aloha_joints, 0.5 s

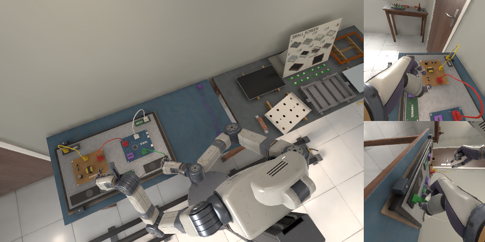R joints 48 -8 -91 105 -5 -79 9, 379 242 73, 74 -4 -67, 13 99 8, 2, tips 15 35 124, 16 60 125, 7 44 64, -10 42 57, -21 42 52. L joints 7 33 29 128 7 -103 89, 459 525 193, 67 -3 -74, 5 -100 8, 18, tips 15 -24 124, 15 -70 125, 6 -43 74, -10 -40 66, -21 -39 59. Torso joints 663. Base. Camera 198 294 1166, 29 -21 -93, -49 -87 4
[0.117, 0.576, 0.503, 2.240, 0.118, -1.798, 1.546, 0.19, 0.015, -0.024, 0.124, 0.015, -0.070, 0.125, 0.006, -0.043, 0.074, -0.010, -0.040, 0.066, -0.021, -0.039, 0.059, 0.839, -0.140, -1.595, 1.836, -0.094, -1.379, 0.163, 0.02, 0.015, 0.035, 0.124, 0.016, 0.060, 0.125, 0.007, 0.044, 0.064, -0.010, 0.042, 0.057, -0.021, 0.042, 0.052, 0.663, 0.000, 0.000, 0.000]

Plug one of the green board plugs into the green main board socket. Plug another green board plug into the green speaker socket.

[0.121, 0.577, 0.498, 2.234, 0.116, -1.797, 1.547, 0.19, 0.015, -0.023, 0.124, 0.015, -0.070, 0.125, 0.006, -0.043, 0.074, -0.010, -0.040, 0.066, -0.021, -0.039, 0.059, 0.821, -0.131, -1.607, 1.809, -0.113, -1.364, 0.179, 0.00, 0.019, 0.061, 0.112, 0.021, 0.032, 0.113, 0.007, 0.045, 0.062, -0.010, 0.043, 0.057, -0.021, 0.042, 0.051, 0.663, 0.000, 0.000, 0.000]
